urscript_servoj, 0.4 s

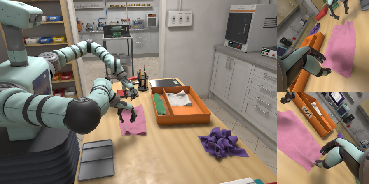R joints 88 51 -80 123 -160 97 -116, 458 -72 980, 0 1 -100, 100 5 0, 27, tips 13 19 105, 17 59 105, 4 59 105. L joints 88 73 -88 116 86 -45 40, 489 164 980, 0 0 -100, -74 67 0, 27, tips 13 -19 104, 18 -60 105, 3 -59 105. Torso joints 264. Base. Camera 430 -789 1448, 11 90 -41, 99 -13 -3
servoj([1.5272, 0.8862, -1.4041, 2.1451, -2.7959, 1.6897, -2.0188]) # right
rq_move(168) # right
set_thumb([0.013, 0.019, 0.105]) # right
set_index([0.017, 0.059, 0.105]) # right
set_middle([0.004, 0.059, 0.105]) # right
servoj([1.5371, 1.2814, -1.5395, 2.0223, 1.5087, -0.7790, 0.7018]) # left
rq_move(168) # left
set_thumb([0.013, -0.019, 0.104]) # left
set_index([0.018, -0.060, 0.105]) # left
set_middle([0.003, -0.059, 0.105]) # left
set_torso([0.264])
set_base([0.000, 0.000, 0.0000])

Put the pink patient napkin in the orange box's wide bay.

servoj([1.5429, 0.8783, -1.4173, 2.1533, -2.8045, 1.7134, -1.9699]) # right
rq_move(113) # right
set_thumb([0.013, 0.009, 0.105]) # right
set_index([0.017, 0.070, 0.105]) # right
set_middle([0.004, 0.070, 0.105]) # right
servoj([1.5378, 1.2608, -1.5371, 1.9957, 1.5494, -0.7682, 0.6317]) # left
rq_move(109) # left
set_thumb([0.013, -0.008, 0.104]) # left
set_index([0.018, -0.070, 0.105]) # left
set_middle([0.003, -0.071, 0.105]) # left
set_base([0.000, 0.000, -0.0003])
